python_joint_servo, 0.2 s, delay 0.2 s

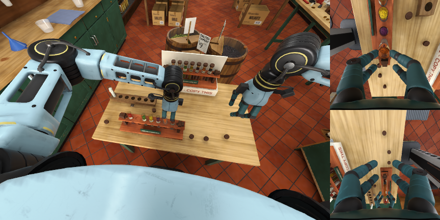R joints 119 63 -113 126 -78 85 61, 384 -222 312, 0 0 -100, -100 2 0, 30, tips 19 -23 131, 19 23 131, -19 23 131, -19 -23 131. L joints 90 24 -103 108 -95 78 83, 392 32 194, 1 2 -100, 100 -3 1, 19, tips 19 16 132, 19 -20 133, -19 -26 131, -19 26 131. Torso joints 802. Base. Head 9 59. Camera 120 9 686, 50 8 -86, 16 -99 0
right.servo_j([2.080, 1.103, -1.974, 2.202, -1.360, 1.487, 1.060])
right.gripper.move(0.030)
right.move_thumb(0.019, -0.023, 0.131)
right.move_index(0.019, 0.023, 0.131)
right.move_middle(-0.019, 0.023, 0.131)
right.move_ring(-0.019, -0.023, 0.131)
left.servo_j([1.568, 0.416, -1.801, 1.885, -1.658, 1.366, 1.455])
left.gripper.move(0.019)
left.move_thumb(0.019, 0.016, 0.132)
left.move_index(0.019, -0.020, 0.133)
left.move_middle(-0.019, -0.026, 0.131)
left.move_ring(-0.019, 0.026, 0.131)
torso.move(0.802)
base.move(0.000, 0.000, 0.000)
head.move(0.158, 1.037)

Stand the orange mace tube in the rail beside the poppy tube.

right.move_index(0.019, 0.024, 0.131)
right.move_middle(-0.019, 0.022, 0.130)
right.move_ring(-0.019, -0.022, 0.130)
left.servo_j([1.549, 0.407, -1.817, 1.871, -1.680, 1.348, 1.456])
left.gripper.move(0.004)
left.move_thumb(0.019, 0.013, 0.132)
left.move_index(0.019, -0.014, 0.131)
head.move(0.160, 1.037)
